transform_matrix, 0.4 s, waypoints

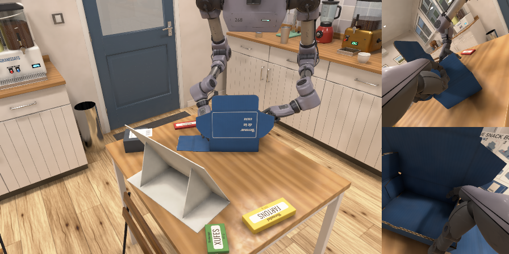R 256 -131 68, -11 41 -91, 98 17 -4, 96, tips 15 -18 121, 27 115 118, 5 119 116, -18 122 113, -42 110 97. L 225 124 116, 9 -37 -93, -22 90 -38, 0, tips 33 -78 94, 26 -110 121, 5 -40 64, -11 -37 58, -27 -36 54. Base. Camera 1444 124 810, -82 -27 -51, -29 96 -4
right matrix: -0.137 0.985 -0.107 0.256 0.896 0.170 0.410 -0.131 0.422 -0.040 -0.906 0.068; gripper: 0.096; thumb: 0.015 -0.018 0.121; index: 0.027 0.115 0.118; middle: 0.005 0.119 0.116; ring: -0.018 0.122 0.113; little: -0.042 0.110 0.097
left matrix: -0.972 -0.219 0.088 0.225 -0.236 0.900 -0.368 0.124 0.001 -0.378 -0.926 0.116; gripper: 0.000; thumb: 0.033 -0.078 0.094; index: 0.026 -0.110 0.121; middle: 0.005 -0.040 0.064; ring: -0.011 -0.037 0.058; little: -0.027 -0.036 0.054
base: 0.000 0.000 0.000

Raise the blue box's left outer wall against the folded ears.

right matrix: -0.134 0.984 -0.117 0.254 0.893 0.171 0.416 -0.129 0.430 -0.048 -0.902 0.066; thumb: 0.015 -0.009 0.123; index: 0.027 0.110 0.119; middle: 0.005 0.116 0.118; ring: -0.017 0.114 0.117; little: -0.042 0.109 0.098
left matrix: -0.972 -0.220 0.088 0.226 -0.237 0.900 -0.366 0.123 0.001 -0.377 -0.926 0.116; middle: 0.005 -0.039 0.064
